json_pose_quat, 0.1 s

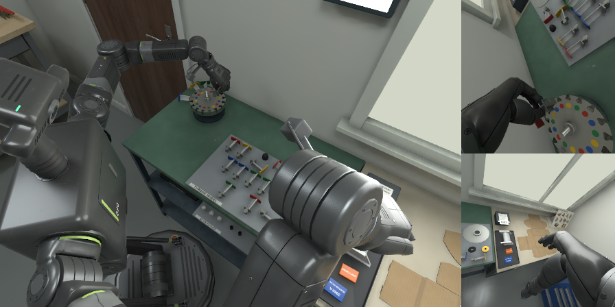R 501 -286 541, 0 0 -100, 100 0 0, 96, tips 15 -12 123, 21 106 124, 4 106 125, -13 107 122, -28 104 102. L 440 523 175, -2 39 -92, -80 54 25, 0, tips 15 -39 125, 24 -54 126, 6 -55 125, -10 -43 56, -22 -42 51. Base. Camera 299 -385 943, 12 58 -80, 98 -22 -1
{"right": {"position": [0.501, -0.286, 0.541], "rotation": [0.001, 0.707, 0.707, 0.000], "gripper": 0.096, "thumb": [0.015, -0.012, 0.123], "index": [0.021, 0.106, 0.124], "middle": [0.004, 0.106, 0.125], "ring": [-0.013, 0.107, 0.122], "little": [-0.028, 0.104, 0.102]}, "left": {"position": [0.440, 0.523, 0.175], "rotation": [0.080, -0.443, 0.874, 0.184], "gripper": 0.000, "thumb": [0.015, -0.039, 0.125], "index": [0.024, -0.054, 0.126], "middle": [0.006, -0.055, 0.125], "ring": [-0.010, -0.043, 0.056], "little": [-0.022, -0.042, 0.051]}, "base": [0.000, 0.000, 0.000]}

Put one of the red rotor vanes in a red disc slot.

{"right": {"position": [0.501, -0.285, 0.541]}, "left": {"position": [0.443, 0.588, 0.175], "rotation": [0.077, -0.463, 0.862, 0.189], "thumb": [0.017, -0.057, 0.118], "index": [0.022, -0.044, 0.123], "middle": [0.005, -0.048, 0.122], "little": [-0.021, -0.041, 0.052]}}
